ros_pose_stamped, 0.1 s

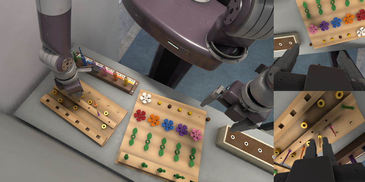R 442 -104 82, -1 -1 -100, -32 -95 1, 18. L 208 313 246, 0 1 -100, 0 -100 -1, 94. Base. Camera 499 199 663, -36 -23 -91, -70 71 10
right_pose: {position: {x: 0.4419, y: -0.1043, z: 0.0824}, orientation: {x: 0.987, y: -0.162, z: -0.004, w: 0.004}}
right_gripper: {position: 0.0180}
left_pose: {position: {x: 0.2085, y: 0.3128, z: 0.2463}, orientation: {x: -1.000, y: 0.000, z: 0.001, w: 0.003}}
left_gripper: {position: 0.0940}
base: {forward: 0.0000, left: 0.0000, turn_left: 0.000}

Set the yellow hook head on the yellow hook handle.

right_pose: {position: {x: 0.4411, y: -0.1045, z: 0.0595}, orientation: {x: 0.987, y: -0.162, z: -0.003, w: 0.004}}
left_pose: {position: {x: 0.2087, y: 0.3129, z: 0.2462}, orientation: {x: -1.000, y: 0.000, z: 0.001, w: 0.003}}
base: {forward: -0.0002, left: -0.0002, turn_left: 0.000}
